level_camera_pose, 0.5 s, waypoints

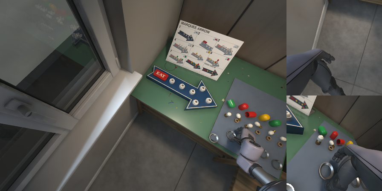R 573 882 76, 0 100 0, 74 0 67, 67, tips 15 6 124, 24 87 125, 5 87 125, -11 40 66, -27 37 59. L -158 1074 -440, 30 61 -73, 20 -79 -58, 96, tips 15 12 123, 26 -105 124, 5 -106 125, -16 -106 122, -40 -102 103. Base. Camera 1733, 0 93 36, 100 0 0
R643721269500600500574500567067t500500500i500500500m500500500r500500500l500500500 L460768140530561427520421442096t500500500i500500500m500500500r500500500l500500500 B500500500

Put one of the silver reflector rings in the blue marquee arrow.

R642727271500600500574500567049t500510500i499489500m500489500l500501500 L460768140530561426519421442096
